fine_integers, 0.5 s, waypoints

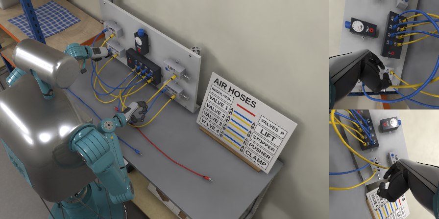R 426 -121 143, 66 -39 -64, 75 32 58, 6, tips 17 32 107, 18 62 108, 7 43 75. L 497 279 204, 37 41 -83, -89 42 -18, 6, tips 18 -32 106, 18 -62 108, 6 -44 74. Base. Camera -201 -856 1337, 46 45 -77, 70 -71 0
42647,-12110,14258,14576,17448,1719,558,1738,3226,10669,1780,6224,10775,662,4345,7452,49719,27854,20352,-14310,21293,1941,590,1775,-3201,10612,1816,-6217,10770,633,-4364,7407,0,0,0

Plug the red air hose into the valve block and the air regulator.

42069,-13942,13746,15142,16696,1531,586,1740,3220,10670,1727,6256,10769,659,4353,7472,49617,27204,19042,-14991,20732,1941,636,1789,-3165,10646,1780,-6205,10772,629,-4382,7397,-2,1,1
